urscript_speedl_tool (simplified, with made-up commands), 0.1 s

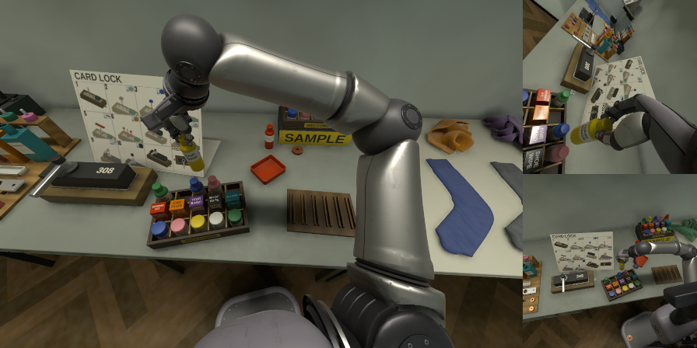R -165 254 296, 1 100 0, -80 1 60, 15, tips 12 26 104, 20 53 106, 5 54 105, -8 36 47. Base. Head -13 52. Camera 494, 0 78 62, 100 0 0

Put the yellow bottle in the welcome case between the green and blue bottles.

speedl(in_tool([0.258, 0.167, 0.187, -0.06, 0.02, 0.25]), a=5)
rq_move(255)
set_thumb([0.000, 0.000, 0.000])
set_index([0.000, 0.000, 0.000])
set_middle([0.000, 0.000, 0.000])
set_ring([0.000, 0.000, 0.000])
set_base([0.000, 0.000, 0.00])
set_head([0.00, 0.00])
